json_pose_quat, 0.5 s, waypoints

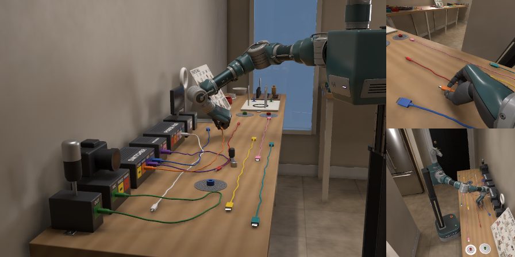R 375 -528 41, -8 -51 -85, -99 17 -1, 1, tips 16 36 124, 16 58 125, 7 45 63, -10 43 56, -22 42 51. Base. Camera 708 1234 454, -11 -97 -23, -99 12 -2
{"arm": {"position": [0.375, -0.528, 0.041], "rotation": [0.204, 0.620, -0.736, 0.178], "gripper": 0.001, "thumb": [0.016, 0.036, 0.124], "index": [0.016, 0.058, 0.125], "middle": [0.007, 0.045, 0.063], "ring": [-0.010, 0.043, 0.056], "little": [-0.022, 0.042, 0.051]}, "base": [0.000, 0.000, 0.000]}

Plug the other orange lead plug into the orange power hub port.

{"arm": {"position": [0.401, -0.477, 0.082], "rotation": [0.200, 0.688, -0.664, 0.213], "gripper": 0.000, "thumb": [0.017, 0.044, 0.121], "index": [0.017, 0.050, 0.122], "little": [-0.021, 0.041, 0.051]}}
